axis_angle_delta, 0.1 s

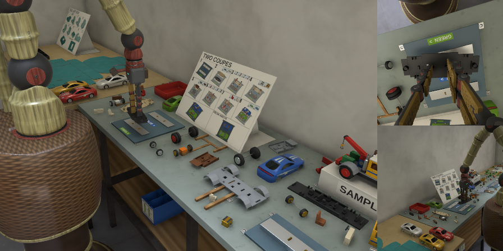R 393 8 95, 0 -1 -100, 21 98 -1, 30. Base. Camera -158 -1096 647, 52 72 -46, 81 -58 1

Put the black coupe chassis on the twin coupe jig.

position: 0.1 0.9 -2.6; rotation: 0.04 -0.02 1.00 9.3; gripper: 1.2
base: 0.0 0.0 0.0
